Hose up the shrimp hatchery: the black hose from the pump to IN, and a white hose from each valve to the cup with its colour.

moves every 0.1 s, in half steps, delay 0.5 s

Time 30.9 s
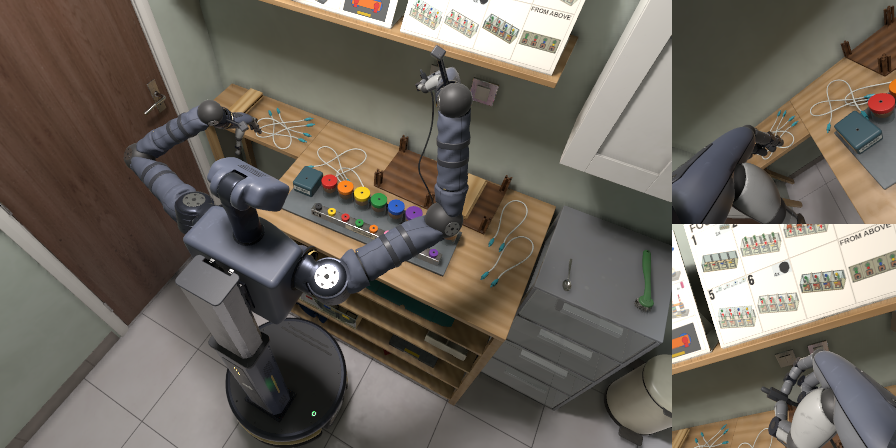C555 R550682492446557562575500566002t520534606i520557607m507545563r490543556l478542550e562730418 L415765526500600500452500412096t515512623i521394624m504394625r487393622l472396602e333755498

hold
hold
hold
hold
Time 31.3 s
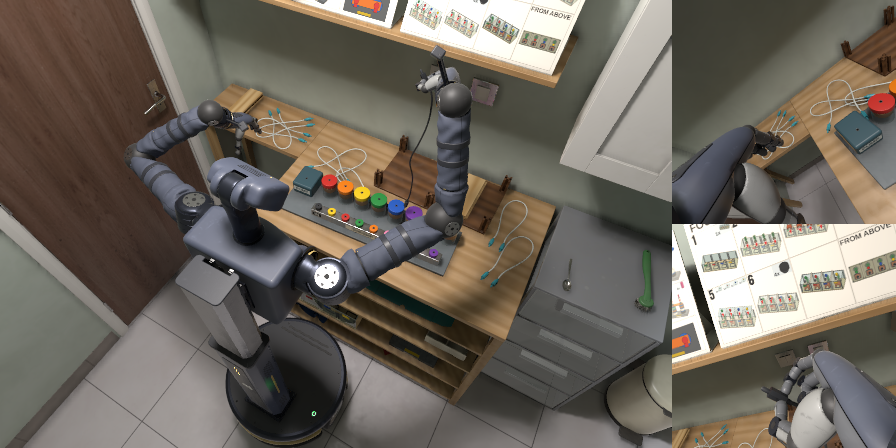C555 R550682492446557562575500566002t520534606i520557607m507545563r490543556l478542550e562730418 L415765526500600500452500412096t515512623i521394624m504394625r487393622l472396602e333755498

hold
hold
hold
R499500498499498498500
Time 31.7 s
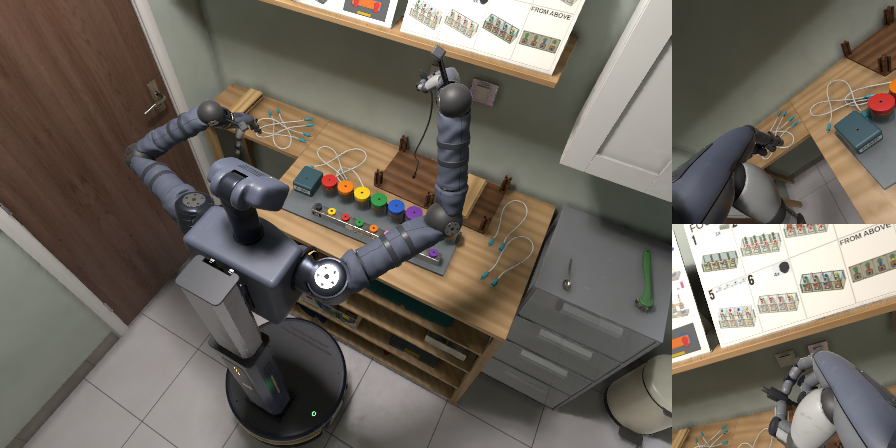C555 R550682492446557562575500566002t520534606i520557607m507545563r490543556l478542550e562730418 L415765526500600500452500412096t515512623i521394624m504394625r487393622l472396602e333755498

R496500491494492494500
R495498482489484490500
R493498471484474482500
R489498462479466475500e491456479
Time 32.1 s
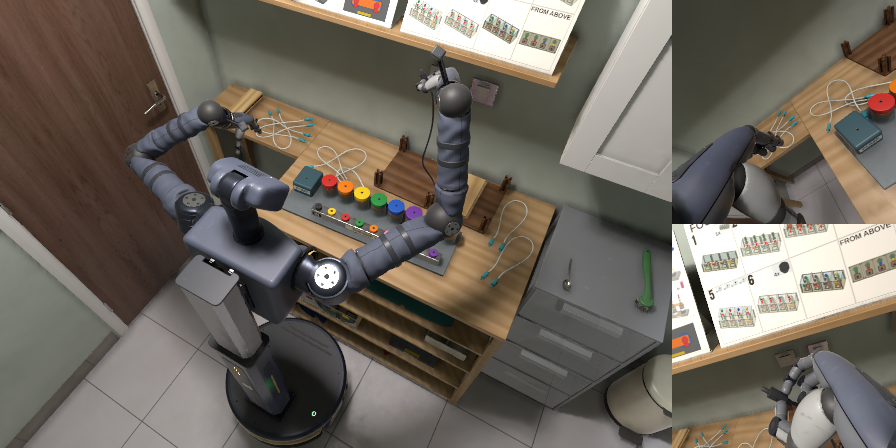C555 R550682492446557562575500566002t520534606i520557607m507545563r490543556l478542550e562730418 L415765526500600500452500412096t515512623i521394624m504394625r487393622l472396602e333755498

R487498454478460469500e492442465
R487496447477456465500t499508497i500492495e487438461
R486496445479452461500t500507497e482440464
R486496445482452457500t500509496i501491494e479444468
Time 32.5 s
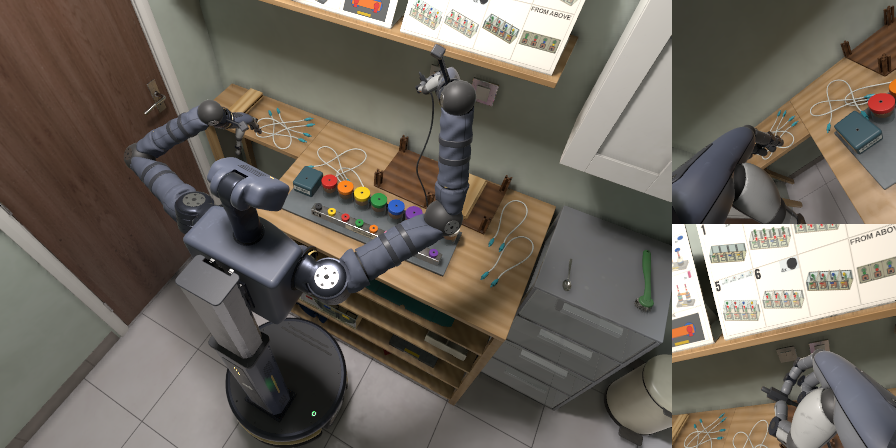C555 R549682487444568548565500576002t520534606i520557607m507545563r490543556l478542550e561727418 L415765526500600500452500412096t515512623i521394624m504394625r487393622l472396602e333755498

R484496446485452455500t500507497i501493496e479450468
R484496446489452454500e483456463
R484496446494452454500e486466457
R484498446498452456500e491472453
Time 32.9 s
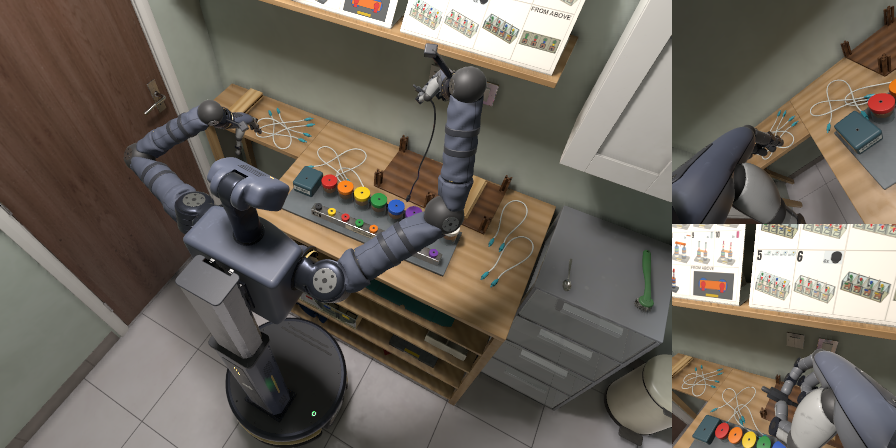C555 R546682475454587518536500593002t519534606i519557607m507545563r490543556l478542550e558714410 L415765526500600500452500412096t515512623i521394624m504394625r487393622l472396602e333755498

R487498451501458461500e494480454
R488498460504464466500e497486454
R490498470504472473500e497490462
R493500478502480482500e498494471
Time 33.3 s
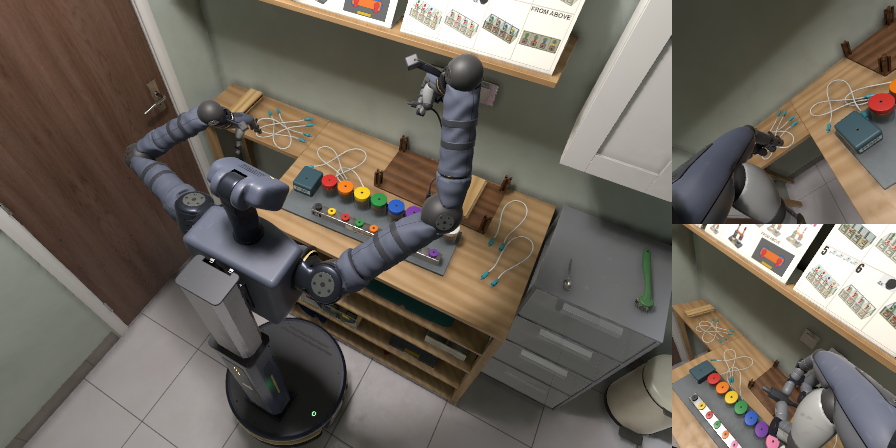C555 R544682464479598501506500600002t519534606i519557607m507545563r490543556l478542550e555705402 L415765526500600500452500412096t515512623i521394624m504394625r487393622l472396602e333755498

R497500488502490492500e501498483
hold
hold
hold
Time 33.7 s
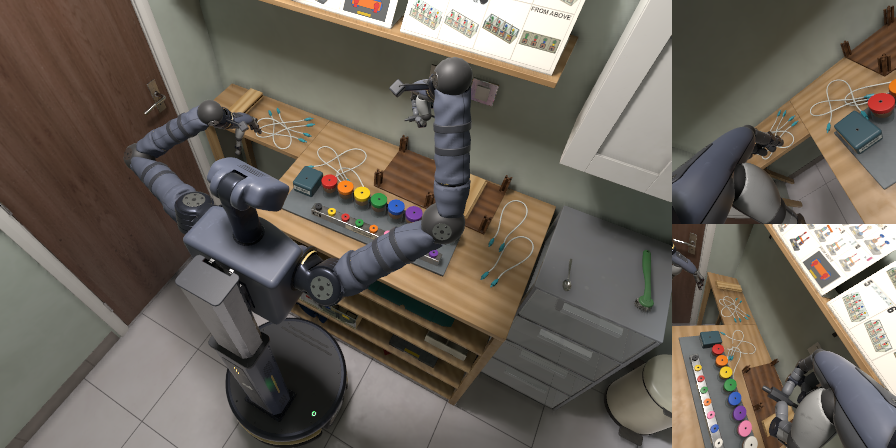C555 R543682455504600501479500598002t519534606i519557607m507545563r490543556l478542550e554701393 L415765526500600500452500412096t515512623i521394624m504394625r487393622l472396602e333755498

hold
hold
hold
hold
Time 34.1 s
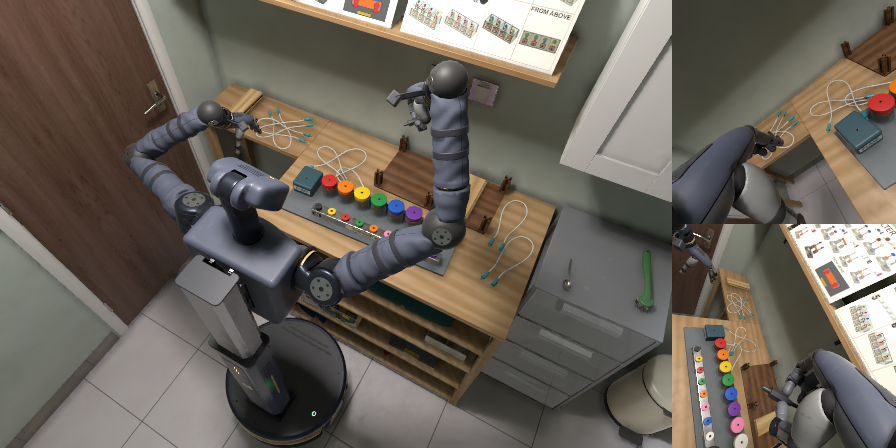C555 R543682454508600502475500597002t519534606i519557607m507545563r490543556l478542550e554701391 L416765526500600500452500412096t515512623i521394624m504394625r487393622l472396602e333755498

R498520504502498499500
R495544510501498497500
R495566518501498497500
R494582523502496496500
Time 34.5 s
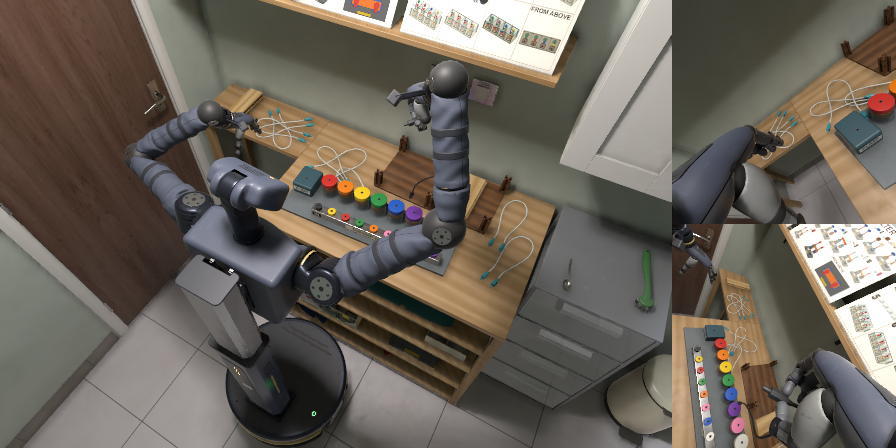C555 R543682454508600502475500597002t519534606i519557607m507545563r490543556l478542550e554701391 L415765526500600500452500412096t515512623i521394624m504394625r487393622l472396602e333755498

R489600526503494493500t500508496i502492495e534554475
R484612530502494492500t500510495i502490494e530556473
R480618532502492492500t500512494i502488493e527556480
R478618536503490491500t500513493i502487492e523552485
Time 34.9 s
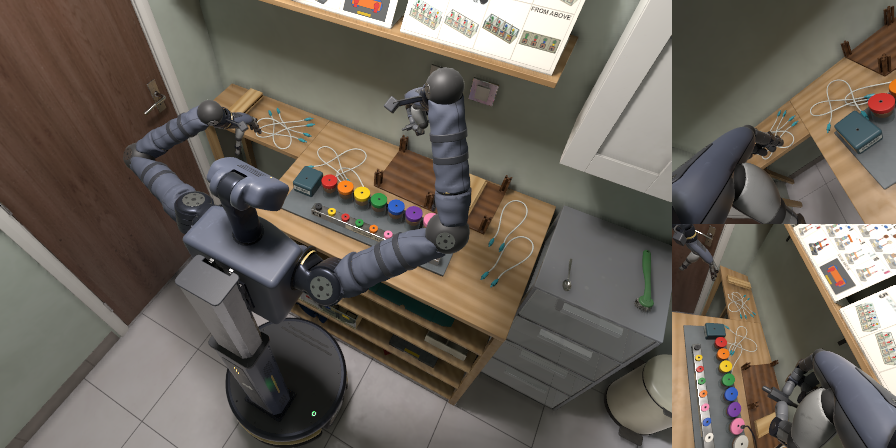C555 R542690456510599503473500596002t519534606i519557607m507545563r490543556l478542550e558706389 L415765526500600500452500412096t515512623i521394624m504394625r487393622l472396602e333755498

R475618538505488490500t500515492i501485490
R472618537506488487500t502517491i498485489
R466614539507486486500i500484489
R457610540508484483500e510526508
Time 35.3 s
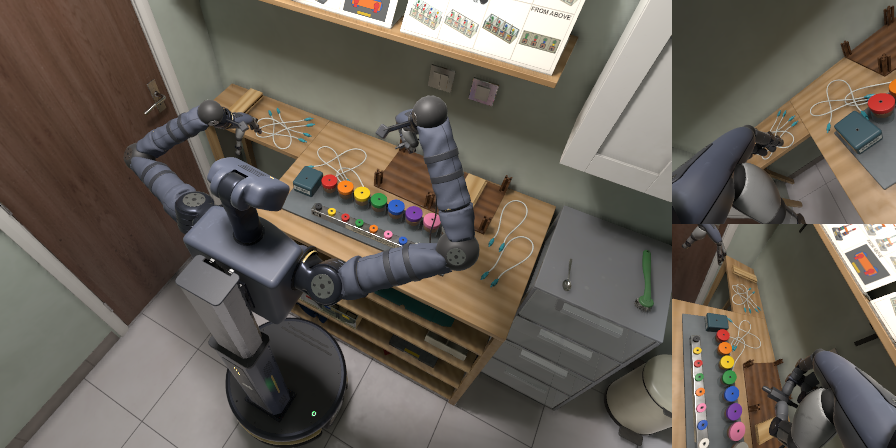C555 R539714462515599504469501595002t519534606i520557607m507545563r490543556l478542550e565718385 L415765526500600500452500412096t515512623i521394624m504394625r487393622l472396602e333755498

R449608543511480481500t503516491
R441604545514476477500
R433598548516474473500
R426592548521470470500
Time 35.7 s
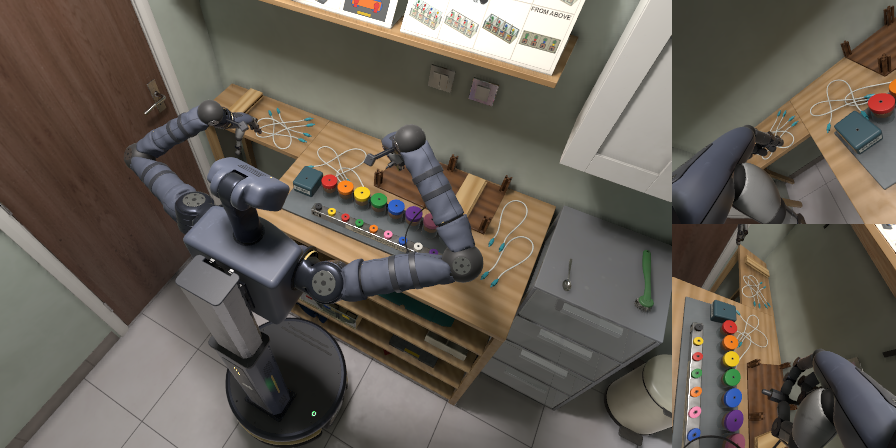C555 R533739471524596510460500592001t517535606i520557608m507545563r490543556l478542550e568728384 L415765526500600500452500412096t515512623i521394624m504394625r487393622l472396602e333755498

R421588547525466469500
R417586545530464469500e491524578
R413582542534462468500
R412578538539458468500
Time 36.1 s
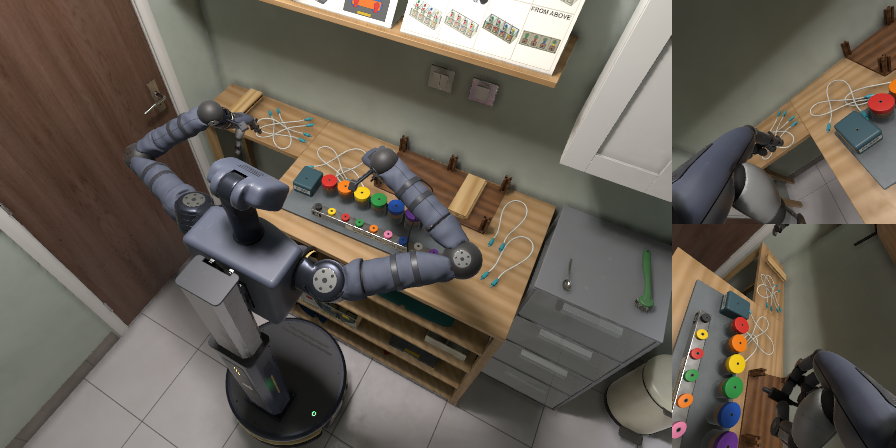C555 R520763482539588526444501583001t518535605i519557608m507545563r490543556l478542550e569732392 L415765526500600500452500412096t515512623i521394624m504394625r487393622l472396602e333755498

R414570532543456470500
R416564528545456473500
R419562526547458477500
R424566523546460479500e481606529
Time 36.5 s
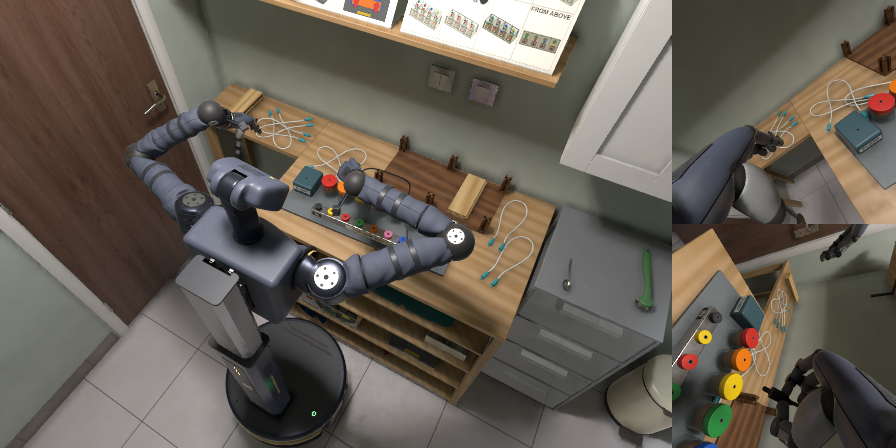C555 R504779491547572551426500568001t518535605i519557608m507545563r490543556l478542550e567737408 L415765526500600500452500412096t515512623i521394624m504394625r487393622l472396602e333755498

R437570520541466485500
R450570516533472488500
R470562510522482493500
R486550504512490497500
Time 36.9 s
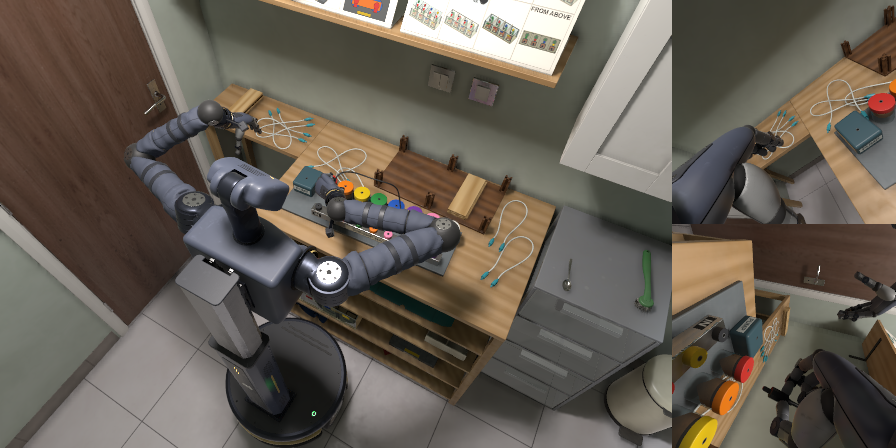C555 R486792499537543583409500541001t518535605i519557608m507545563r490543556l478542550e564756421 L415765526500600500452500412096t515512623i521394624m504394625r487393622l472396602e333755498

R497528502t501514493i503485490
R501510502t501509496i502489493m500500499r499501499
Rt500506498i501493495
hold
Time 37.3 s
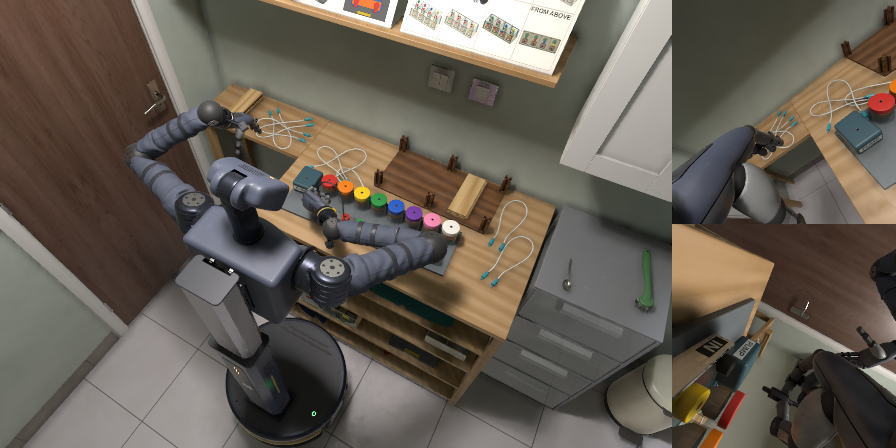C555 R474805502521519596402500522001t519535605i519557608m507545563r490543556l478542550e560776422 L415765526500600500452500412096t515512623i521394624m504394625r487393622l472396602e333755498

hold
hold
R502510499
R504520499
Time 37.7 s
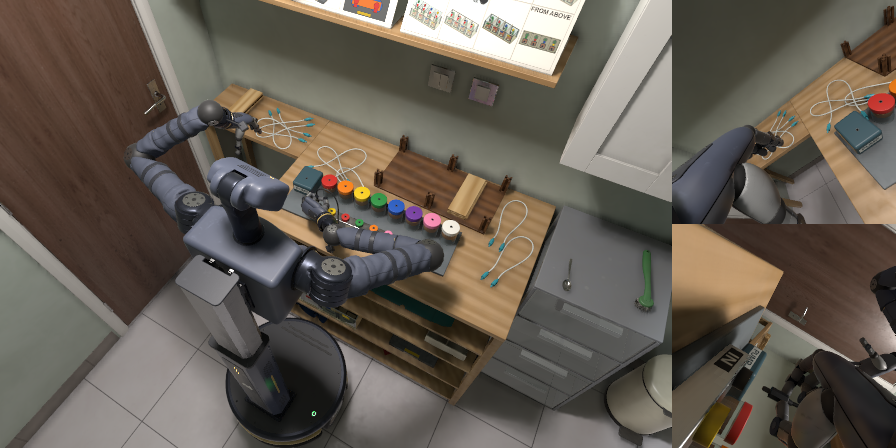C555 R473808502520517597402500520002t519534606i519557608m507545562r490544555l478542550e559780421 L415765526500600500452500412096t515512623i521394624m504394625r487393622l472396602e333755498

R503524498e497512495
R502520499e496510498
R500518500e496512498
R500514500e496510498
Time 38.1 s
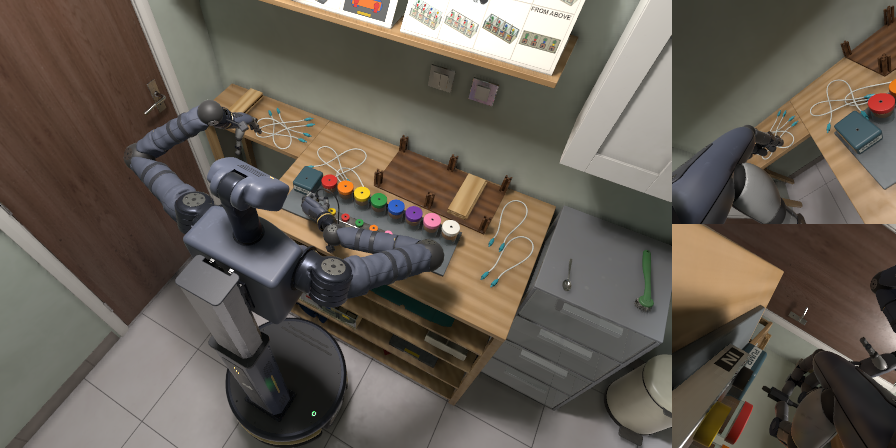C555 R474810502520517597402500520002t519534606i519557607m507545562r489544555l478542550e559780421 L415765526500600500452500412096t515512623i521394624m504394625r487393622l472396602e333755498

Re497504499
Rt501509496i502491495m500500501
Rt501511495i502489494
Rt501512493i503487492
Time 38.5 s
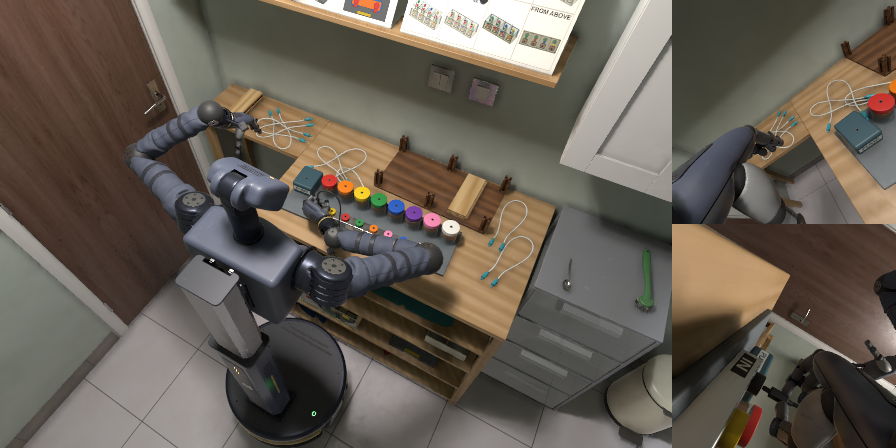C555 R474814502520517597402500520002t518534606i519557607m507545562r489544555l478542550e559783420 L415765526500600500452500412096t515512623i521394624m504394625r487393622l472396602e333755498

Rt502516490i504484489r500499501l500500501
R503508501t503524484i506478482
R504514502i506477482
R506518501t503525484i506476481
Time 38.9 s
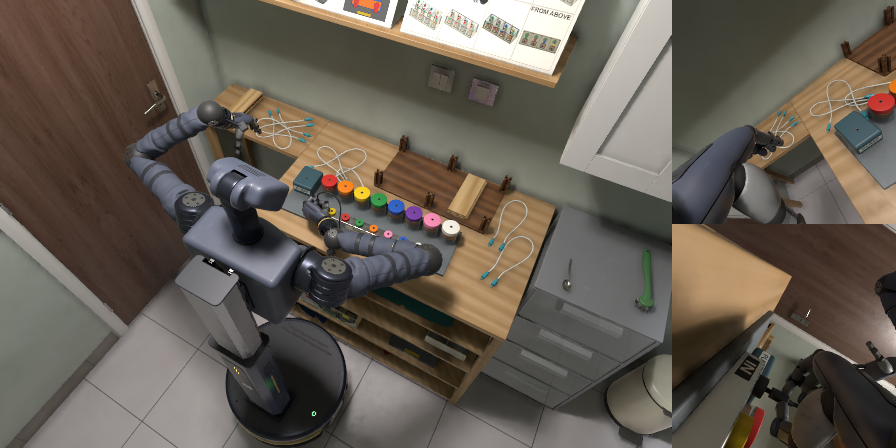C555 R474814502520517597402500520002t518534606i518557607m507545563r489544555l478542550e558783419 L415765526500600500452500412096t515512623i521394624m504394625r487393622l472396602e333755498

R506518501
R506520501i506475481
R507524503
R507526503
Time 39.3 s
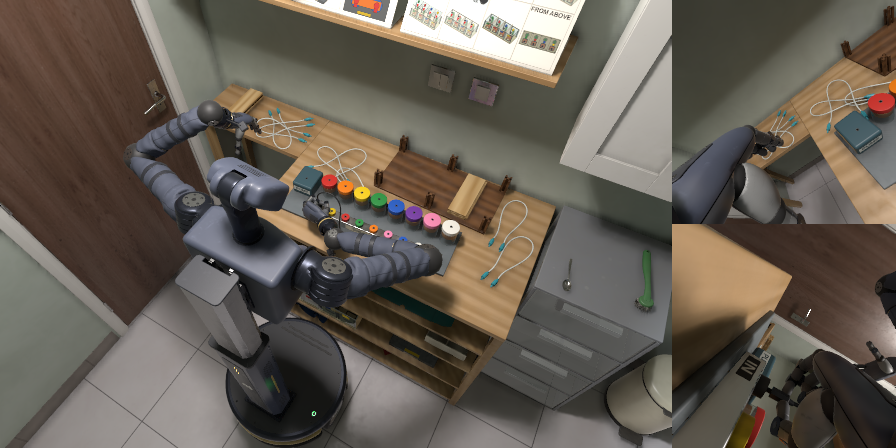C555 R474815502520517597402500520001t518535605i519557607m507545563r490543556l478542551e558784419 L415765526500600500452500412096t515512623i521394624m504394625r487393622l472396602e333755498

R508522505
R508522502
hold
hold
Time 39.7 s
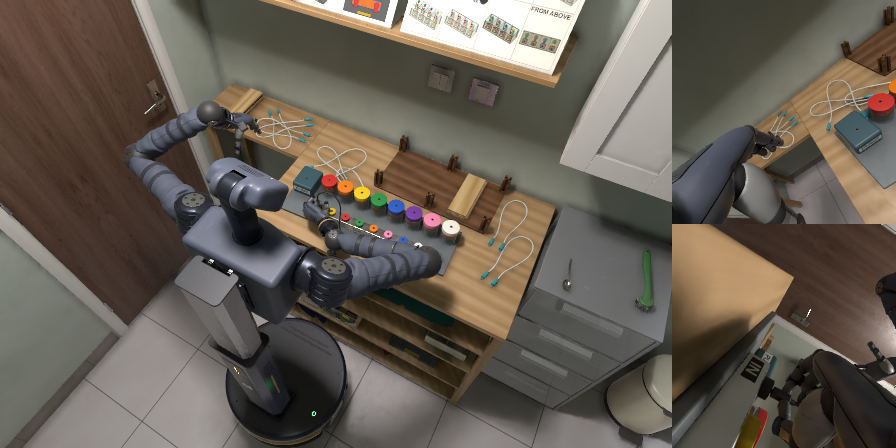C555 R474817502519517597402500520000t517536605i518558608m507545563r490543556l478542551e558785418 L415765526500600500452500412096t515512623i521394624m504394625r487393622l472396602e333755498

hold
R504510502t503513493i503485492
R502502499500500500500t501500500i500499500
R502500499t500499500i500501500
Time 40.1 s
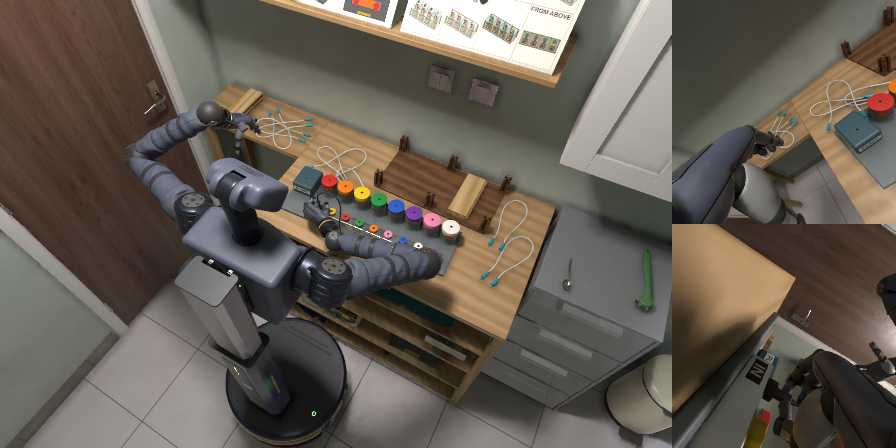C555 R474817503519516597402499520000t516537605i518558608m507545563r490543556l478542551e558786418 L415765526500600500452500412096t515512623i521394624m504394625r487393622l472396602e333755498

R502500499t500498500i500502500
R502492484499502498500t500496501i500503499
R504480469t500492501i499508499m500499503r500499502l500499501e512482492
R508456464494504502500t501492501i499509499m500499506r500498504l501498505e518462495
R514432470489508502500t501495500i499505500m500500506r500499503l501499503e521444503
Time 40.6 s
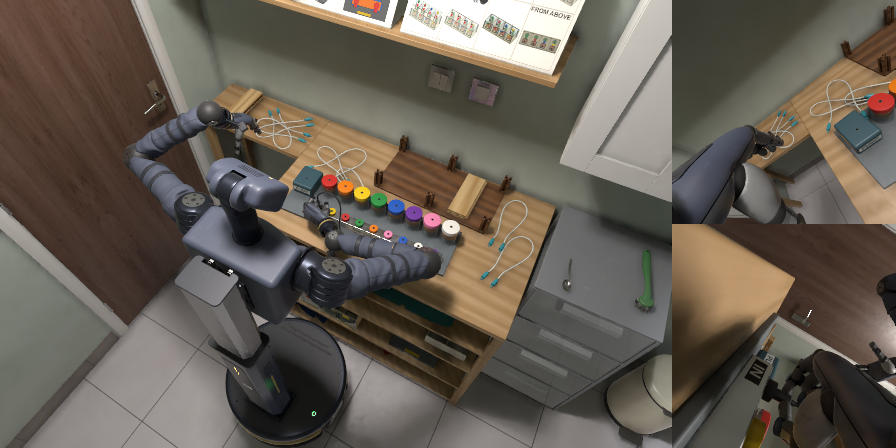C555 R474817502519517597402499520002t516535606i518560609m507545563r490543556l478542551e558786418 L415765526500600500452500412096t515512623i521394624m504394625r487393622l472396602e333755498

R521410491482514505500i500501500m500500506r501497504l501498503e518418520
R526396514476518506500i500499500m500499505r500499505l501498503e510392534
R531390530470524510500m500499504e505370537
R538396533464528514500r500501503e497360525 Le496496498
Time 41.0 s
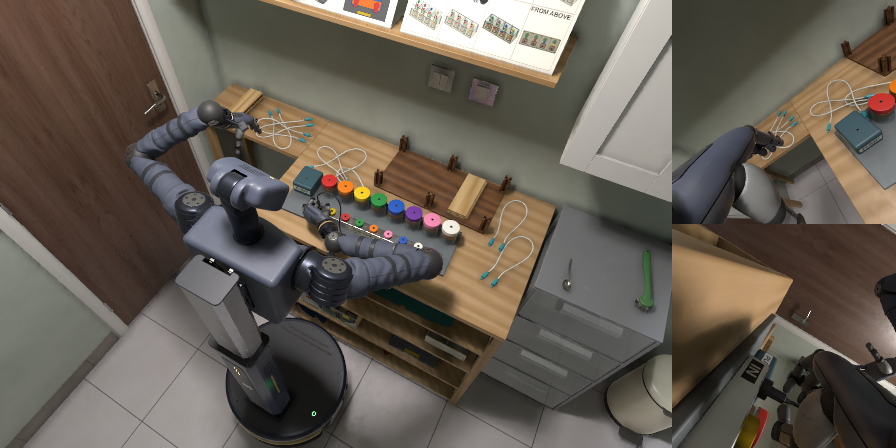C555 R475814498520517596402500521011t516529606i518566608m507545565r490542558l478541552e560782417 L415765526500600500452500412096t515512623i521394624m504394625r487393622l472396602e333755498

R546416523457532518500l500500501
R551438509455536522500r500500501
R556462497455536527500l500501501
R556480490456536531500
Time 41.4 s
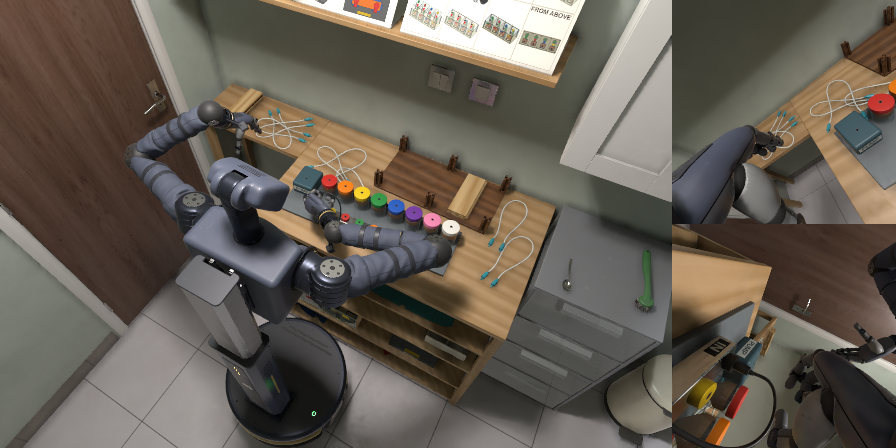C555 R480795498529532590405500531015t517526606i517568608m507544572r490539564l479538557e563760422 L416765526500600500452500412096t515512623i521394624m504394625r487393622l472396602e333755498

R556490483460536533500l500501501
R555496478461536535500
R556502473464536536500
R556502466467536538500
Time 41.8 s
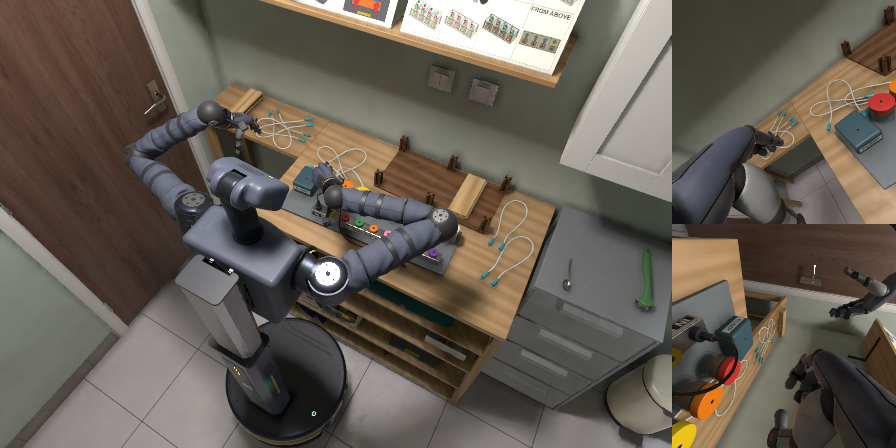C555 R491780501542561567415500553015t517526606i517568608m507544574r490540566l479538558e563738421 L415765526500600500452500412096t515512623i521394624m504394625r487393622l472396602e333755498

R555502452470536541500
R552502440474534541500e521514422
R542500432480530535500e518512417
R532500432484524530500
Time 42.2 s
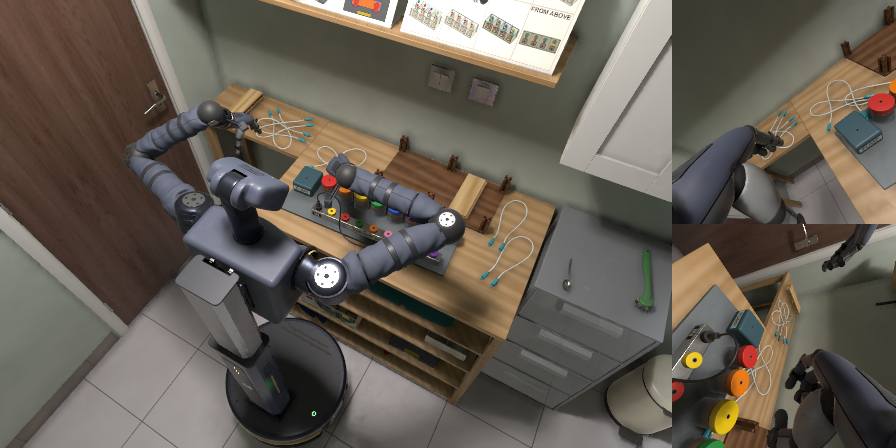C555 R502779496537586534432499573015t517526606i517568608m507544574r490540566l478539559e566736412 L415765526500600500452500412096t515512623i521394624m504394625r487393622l472396602e333755498

R524500441488518522500
R517502456491512515500
R507500478495506508500
R501500494
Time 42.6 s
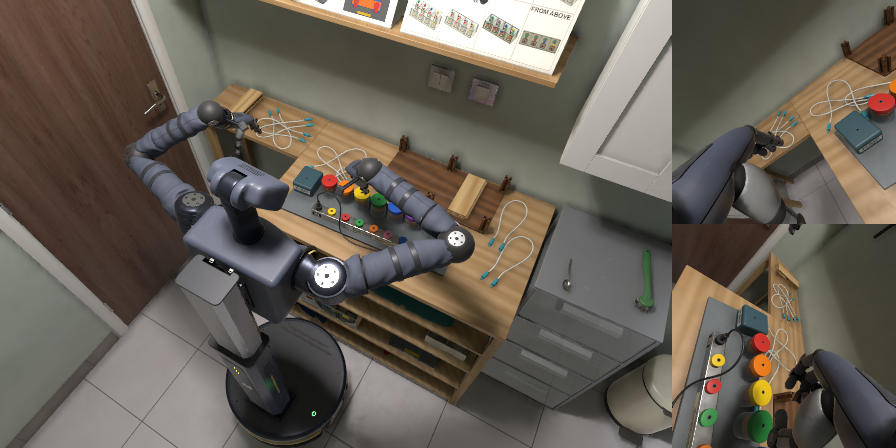C555 R513780484515599509453499588015t517526606i517568608m507544574r490540566l478539559e570739396 L415765526500600500452500412096t515512623i521394624m504394625r487393622l472396602e333755498

hold
hold
R505504497498490501500t501503500i500497500
R510508493498478501500t501505499i501495499
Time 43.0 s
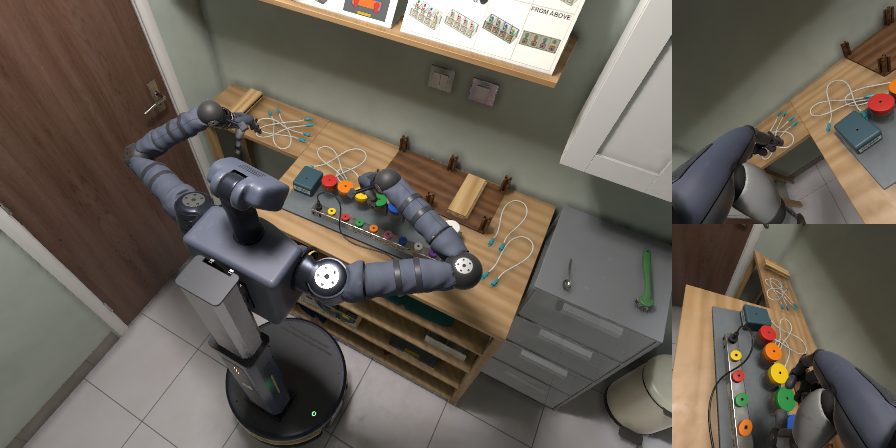C555 R517780472500600500465500593015t517526606i517568608m507544574r490540566l478539559e572742385 L415765526500600500452500412096t515512623i521394624m504394625r487393622l472396602e333755498

R514512489497466502500t501503500i501498500
R515516486494456502500t501505498i501495498m500500499r500500499l501500499
R518520484493446500500t500499501i500500501m500500501r500500501l501500500
R520522480493438500500t500501499i500497499m499500500r500500499
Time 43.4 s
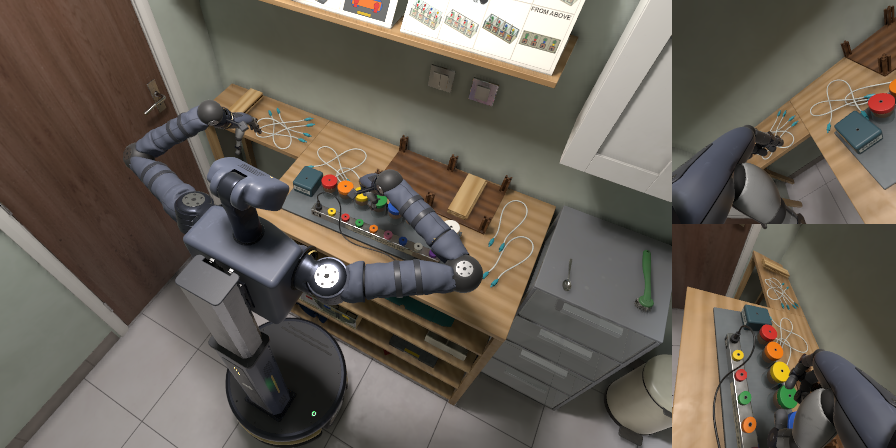C555 R517780472500600500464500593015t517526606i517568608m507544574r490540566l478539559e572742385 L415765526500600500452500412096t515512623i521394624m504394625r487393622l472396602e333755498

R522522479493434500500t499498501i499502501m500500501r500500501e501508516
R522524476493434500500
R522524476492434498500t500498501
R524526475493434497500
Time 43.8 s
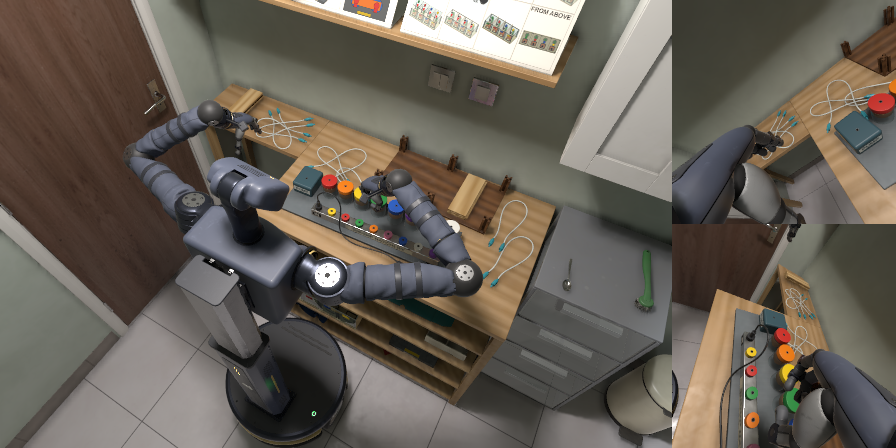C555 R520783469500600496435503576007t518531605i518563607m507543573r490540565l479539559e572746384 L415765526500600500452500412096t515512623i521394624m504394625r487393622l472396602e333755498

R524524475492434495500
R524524475494434494500
R524526475494434494500e496500534
R523526473494434494500
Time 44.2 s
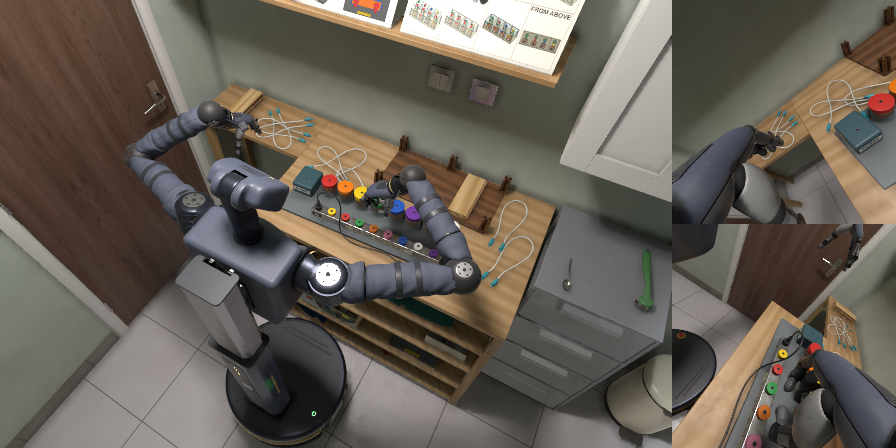C555 R524787464502600491410506543009t517530606i518564608m507543574r490540566l479539559e572748388 L415765526500600500452500412096t515512623i521394624m504394625r487393622l472396602e333755498

R523524473495434492500
R526524474497434492500
R525524472497434492500
R525524472497434492500
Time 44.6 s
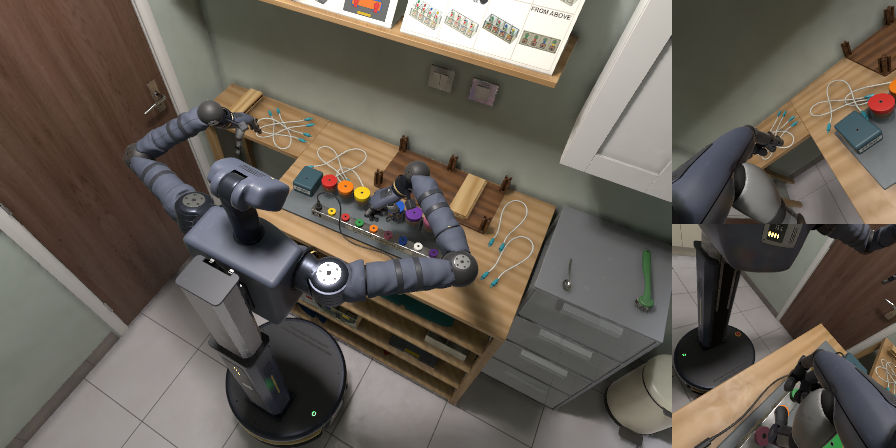C555 R530793459510599490401509495010t517529606i518565608m507543574r490540566l479539559e572750395 L415765526500600500452500412096t515512623i521394624m504394625r487393622l472396602e333756498

R525526472499434491500e499488503
R523526473502434492500e499468496
R525524472502436492500e499458491
R525524472500438493500e500468486
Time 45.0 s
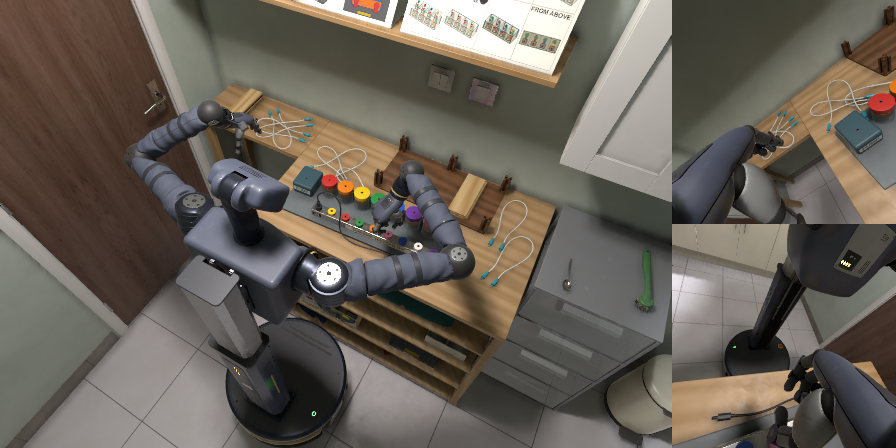C555 R536798453519598494415513449010t517529606i518565608m507543574r490540566l479539559e571751399 L415765526500600500452500412096t515512623i521394624m504394625r487393622l472396602e333756499

R522532476501444494500e502490482
R519540481502454496500
R511544488502470496500
R505542492501484497500
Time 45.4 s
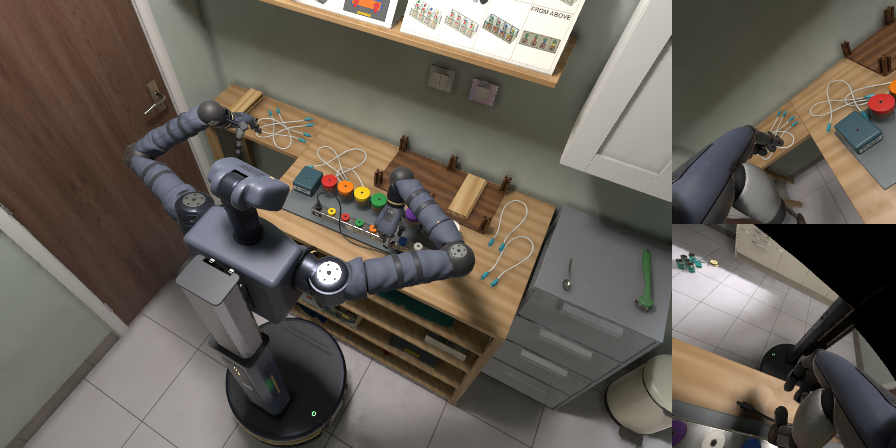C555 R542804447525597507455518412010t517529606i518565608m507543574r490540566l479539559e571746399 L415765526500600500452500412096t515512623i521394624m504394625r487393622l472396602e333755498

R502526496
R500508500500498500500
hold
hold
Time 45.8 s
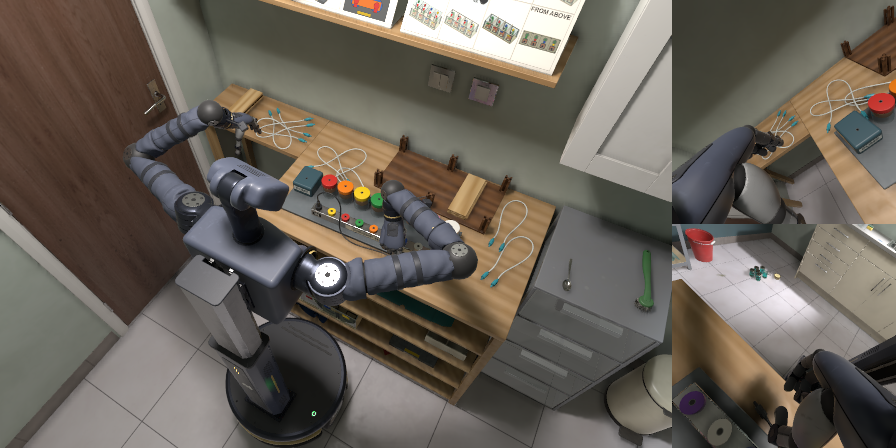C555 R546812443525595517487521403010t517529606i518565608m507543574r490540566l479539559e571747395 L416765526500600500452500412096t515512623i521394624m504394625r487393622l472396602e333755498

R504514502501500502500
R507530507
R511542510501498502500
R512546511501498502500
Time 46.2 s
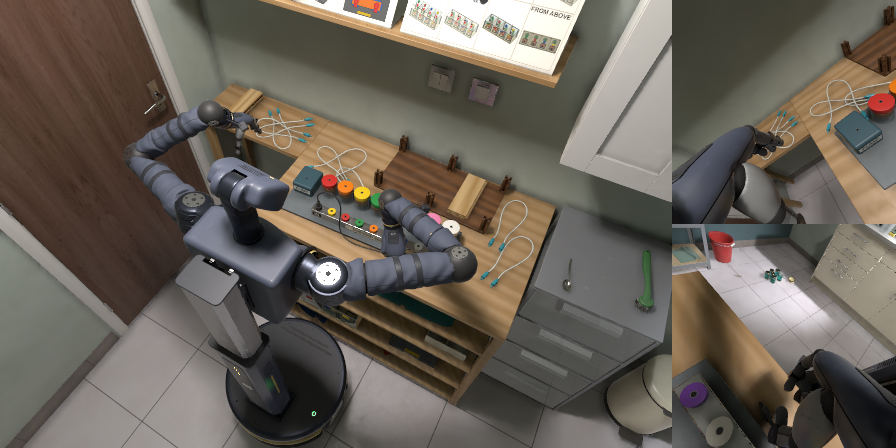C555 R546816443524595518491520403010t517529606i518565608m507543574r490540566l479539559e572748395 L415765526500600500452500412096t515512623i521394624m504394625r487393622l472396602e333755498

R510538508499498503500
R505528504
R503520501
R500520500
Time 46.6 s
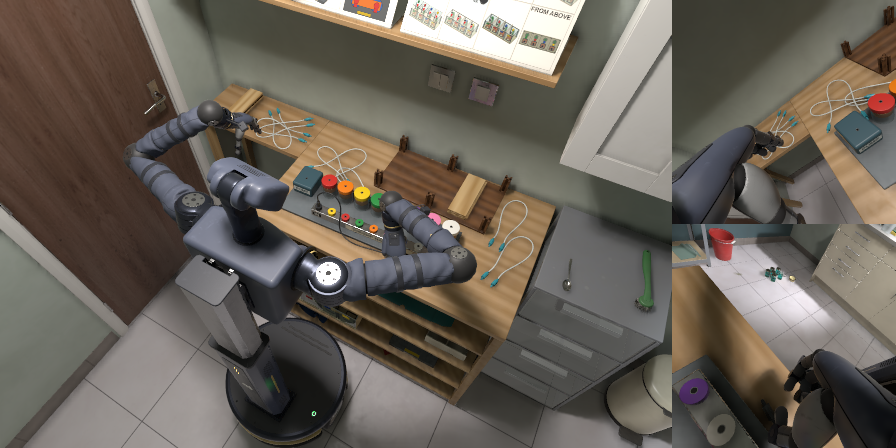C555 R548822445523596518491521403010t517529606i518565608m507543574r490540566l479539559e572751396 L415765526500600500452500412096t515512623i521394624m504394625r487393622l472396602e333755498

R499520498
R499520498
R499520498
R499520498e498502508
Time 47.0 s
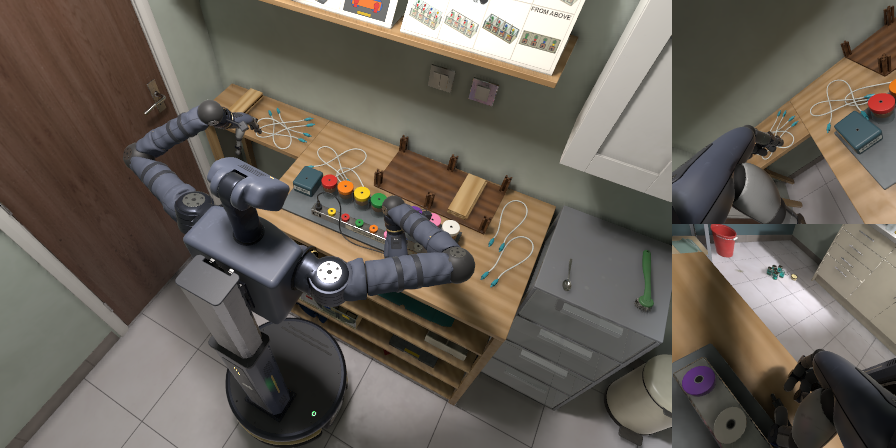C555 R549828446522596518491520402010t517529606i518565608m507543574r490540566l479539559e571753397 L415765526500600500452500412096t515512623i521394624m504394625r487393622l472396602e333755498

R499520498498500501500
R499518498
R496516493496500501500
R492510491496502501500
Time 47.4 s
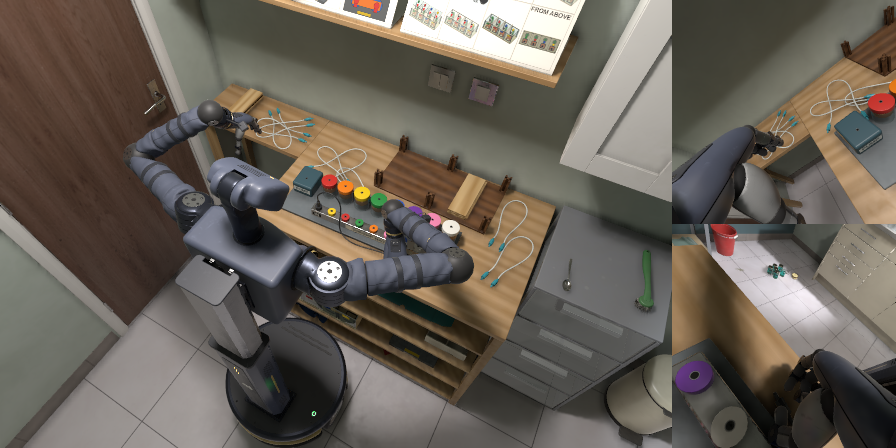C555 R548832445522596518491520402010t517529606i518565608m507543574r490540566l479539559e571755398 L415765526500600500452500412096t515512623i521394624m504394625r487393622l472396602e333755498

R488508489493508500500
R485506488491518501500
R483506492492534503500
R483504496492548503500
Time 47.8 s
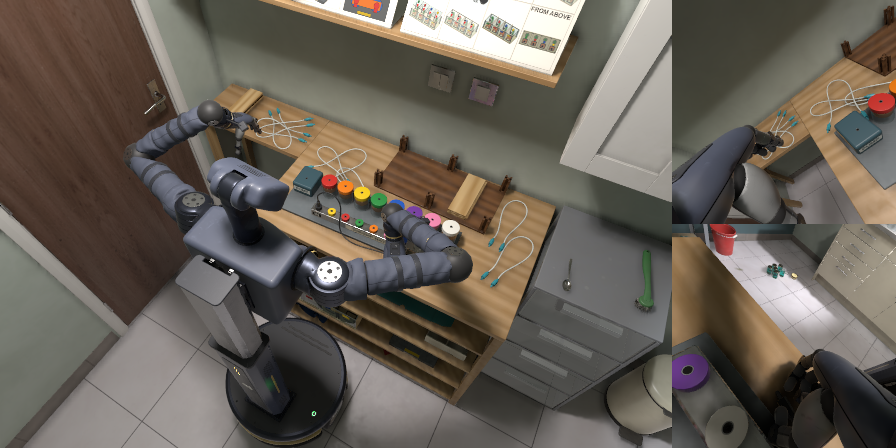C555 R548836445522596516491519402010t518529606i518565608m507543574r490540566l479539559e571756400 L415765526500600500452500412096t515512623i521394624m504394625r487393622l472396602e333755498

R482504498492552503500t499501500
R483504499495550503500
R486506500495542503500
R490506499495530503500t499501499e500502500
